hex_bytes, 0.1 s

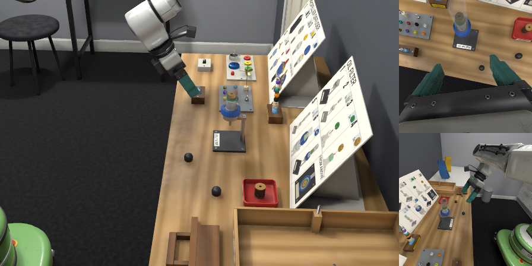R -26 625 1183, 49 86 16, 31 0 -95, 94. Base. Camera 1652, 1 56 83, 100 -1 0

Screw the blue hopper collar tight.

8077FB7D57F17DE7FE011800800800
